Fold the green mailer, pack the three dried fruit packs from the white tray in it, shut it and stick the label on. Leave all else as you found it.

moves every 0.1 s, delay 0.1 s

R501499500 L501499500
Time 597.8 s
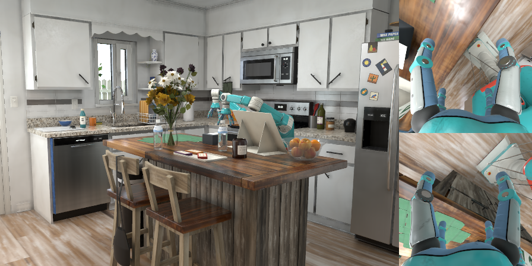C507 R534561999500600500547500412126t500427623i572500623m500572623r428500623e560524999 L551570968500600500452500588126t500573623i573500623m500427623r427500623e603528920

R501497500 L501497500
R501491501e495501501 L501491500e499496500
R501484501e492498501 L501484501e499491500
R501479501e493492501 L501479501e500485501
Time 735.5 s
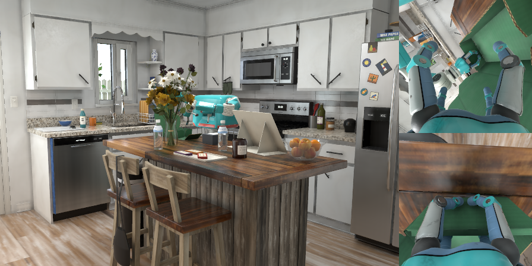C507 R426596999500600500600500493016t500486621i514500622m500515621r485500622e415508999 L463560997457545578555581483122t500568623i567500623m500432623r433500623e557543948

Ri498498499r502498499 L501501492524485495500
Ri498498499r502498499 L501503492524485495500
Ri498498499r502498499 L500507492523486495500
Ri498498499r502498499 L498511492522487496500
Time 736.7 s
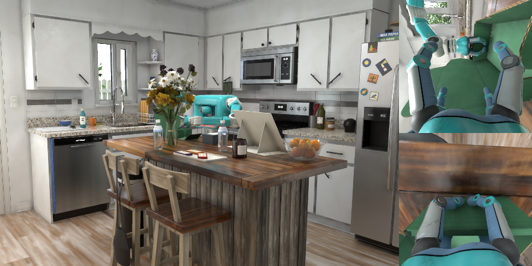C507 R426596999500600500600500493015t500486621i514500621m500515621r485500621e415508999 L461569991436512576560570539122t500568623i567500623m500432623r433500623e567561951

Ri498498500r502498500 L503502502
Ri498498500r502498500 L503503501
Ri498498499r502498499 L502504501
Ri498498499r502498499
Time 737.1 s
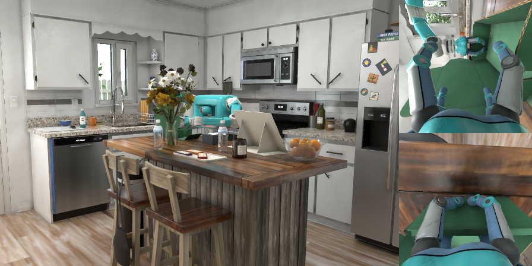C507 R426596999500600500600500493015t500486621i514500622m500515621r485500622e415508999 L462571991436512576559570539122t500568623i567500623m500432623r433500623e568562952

Ri498498499r502498499 L501500501
Ri498498499r502498499
Ri498498499r502498499
Ri498498499r502498499 Lt500495500i496500500m500504500r504500500
Ri498498499r502498499 L501500501t500487500i488500500m500512500r512500500
Ri498498499r502498499 L501502501i488500500
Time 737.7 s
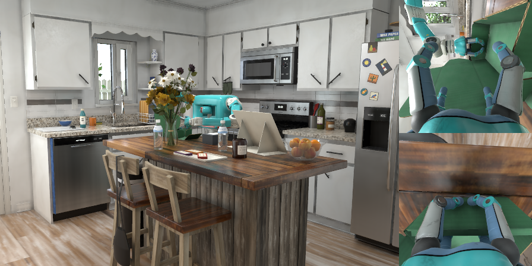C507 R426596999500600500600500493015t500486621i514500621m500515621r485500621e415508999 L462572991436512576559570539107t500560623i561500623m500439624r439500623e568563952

Ri498498499r502498499 L501503500t500491500i490500500m500511500r510500500
Ri498498499r502498499 L500503500t500496500m500504500r504500500
Ri498498499r502498499 L500503500t500501500i495500500m500505500r505500500
Ri498498499r502498499 L500503500t500491501i475500498m500524498r524500498
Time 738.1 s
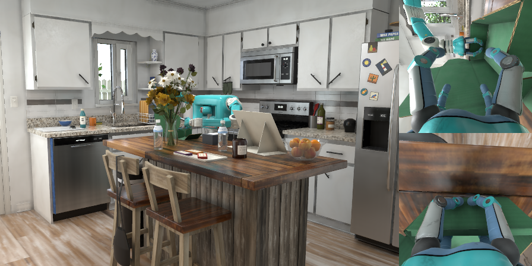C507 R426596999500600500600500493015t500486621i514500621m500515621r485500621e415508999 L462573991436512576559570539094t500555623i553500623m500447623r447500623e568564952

Ri498498499r502499499 L501504500t500500499i499500500m500501500r501500500
Ri498498499r502499499 L501504500t500494500i493500500m500508500r507500500
Ri498498499r502499499 L500503500t500503499i512500500m500489500r488500500
Ri498498499r502499499 L500504500r487500500
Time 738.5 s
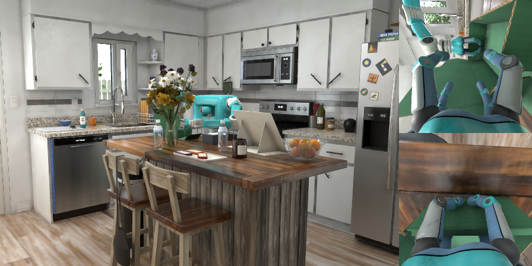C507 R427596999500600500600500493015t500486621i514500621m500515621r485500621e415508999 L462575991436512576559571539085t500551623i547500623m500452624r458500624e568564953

Ri498498499r502499499 L500505500r484500499
Ri498498499r502499499 Lt500502500r482500498
Ri499498499r502499499 L500506499r481500497
Ri499498499r502499499 Lt500503500r480500497
Ri499498499r502499499 L500506498r478500496
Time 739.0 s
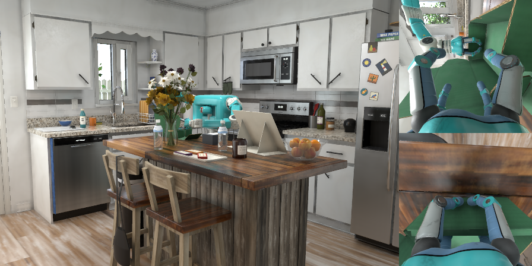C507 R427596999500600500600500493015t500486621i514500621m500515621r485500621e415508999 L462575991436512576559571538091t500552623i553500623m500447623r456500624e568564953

Rt500500501i499498501m500499500r501499500 Lr477500496
Rt500499501i500498501r501499500 Lr478500495
Ri500498500r501499500 Lr478500495
Ri499500499m500500501 Lr479500495
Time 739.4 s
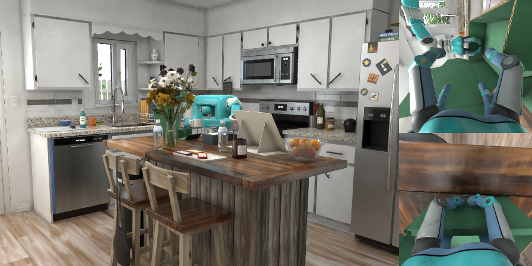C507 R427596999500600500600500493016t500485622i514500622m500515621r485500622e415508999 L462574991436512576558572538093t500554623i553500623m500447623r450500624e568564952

Lr479500495
Rt500498500i501500500m500502501r499500500 Lr479500494
R500499499t500495501i505500501m500505501r496500501 Lr479500494
Rt500494501i507500502m500506501r494500501 Lr479500494
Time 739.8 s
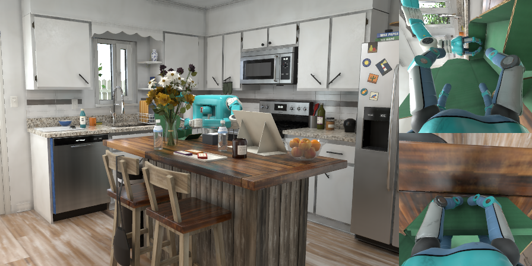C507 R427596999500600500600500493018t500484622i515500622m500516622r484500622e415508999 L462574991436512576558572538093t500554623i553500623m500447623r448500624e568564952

Lr479500494
Rr496500501
Rr497500501
R500500499
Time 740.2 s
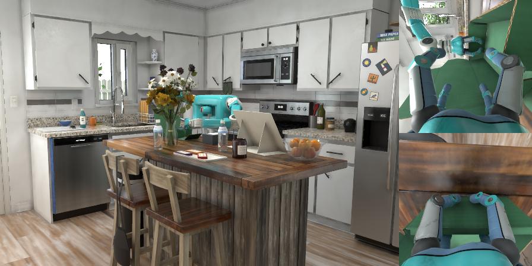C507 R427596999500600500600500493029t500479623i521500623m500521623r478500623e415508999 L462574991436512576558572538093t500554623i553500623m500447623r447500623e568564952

hold
Lt500500499
Rr501500500
hold
